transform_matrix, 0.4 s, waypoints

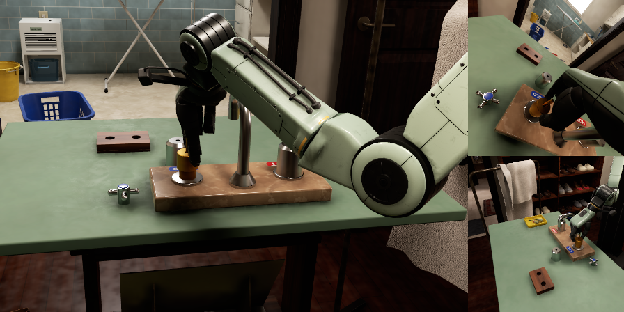R 696 89 890, -1 0 -100, 89 -45 0, 18, tips 12 31 148, 20 85 150, 8 53 77, -13 50 69. Base. Camera -119 558 1278, 76 -53 -39, -56 -83 4
matrix: 0.448 0.894 -0.006 0.696 0.894 -0.448 -0.004 0.089 -0.006 -0.004 -1.000 0.890; gripper: 0.018; thumb: 0.012 0.031 0.148; index: 0.020 0.085 0.150; middle: 0.008 0.053 0.077; ring: -0.013 0.050 0.069
base: 0.000 0.000 0.000

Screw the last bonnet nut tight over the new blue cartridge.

matrix: 0.432 0.902 -0.006 0.697 0.902 -0.432 0.004 0.091 0.001 -0.007 -1.000 0.900; gripper: 0.024; thumb: 0.014 0.025 0.148; index: 0.019 0.090 0.150; middle: 0.008 0.053 0.079
base: 0.000 0.000 0.001
